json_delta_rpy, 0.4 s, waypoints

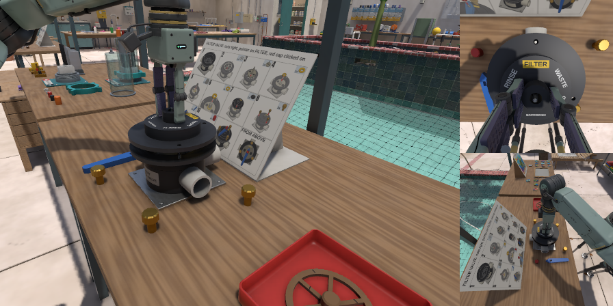R 631 7 163, -1 1 -100, 0 -100 -1, 38. Camera 395 -466 331, 56 69 -45, 79 -62 3

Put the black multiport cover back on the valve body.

{"arm": {"position": {"x": 0.1, "y": 0.0, "z": -8.8}, "grip": 0.24}}
